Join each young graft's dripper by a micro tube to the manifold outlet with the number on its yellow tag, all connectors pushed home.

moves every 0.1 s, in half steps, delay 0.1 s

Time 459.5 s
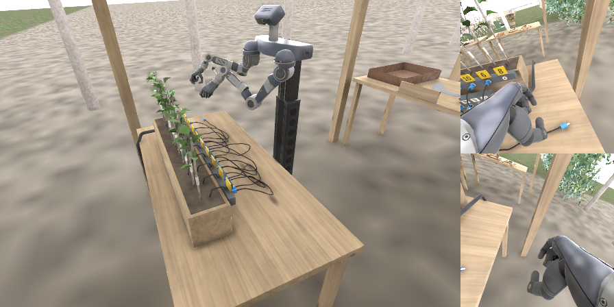C533 R422657764502596471400500494016t517525606i517569607m507544574r490540566l479539560e519636787 L447658690476592531580500561016t517475606i517431608m506456574r490460566l478461559e533657652

B500492499
B499482497
B498476495
B499479496
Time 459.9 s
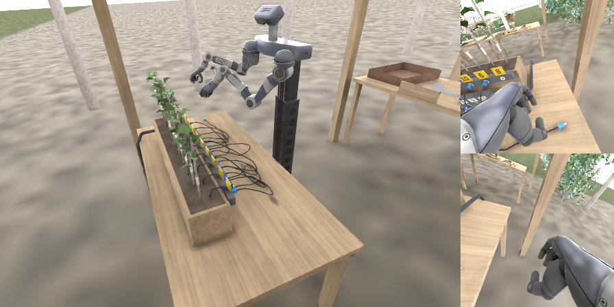C533 R420658773502596471400500495016t517525606i517569607m507544574r490540566l479539560e518636793 L445659698476592531580500560016t517475606i517431608m506456574r490460566l478461559e531657658

hold
hold
hold
hold
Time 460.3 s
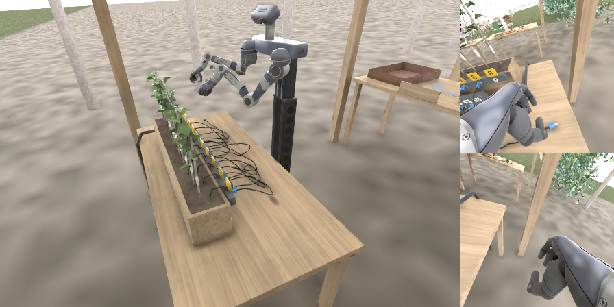C533 R419657774502596471400500495016t517525606i517569607m507544574r490540566l479539560e517636796 L444658699476592531580500560016t517475606i517431608m506456574r490460566l478461559e530658660

hold
hold
hold
hold
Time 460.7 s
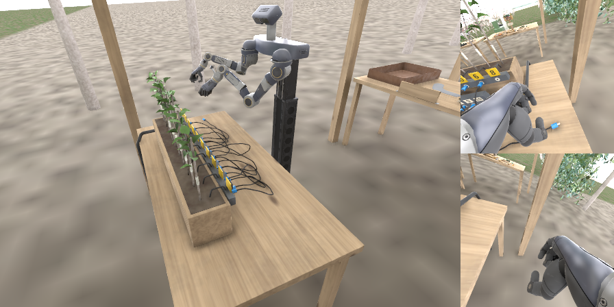C533 R419658775502595470400500495016t517525606i517569607m507544574r490540566l479539560e517636795 L444659700477592531580501560016t517475606i517431608m506456574r490460566l478461559e530657660

hold
hold
L505534497
L502574500
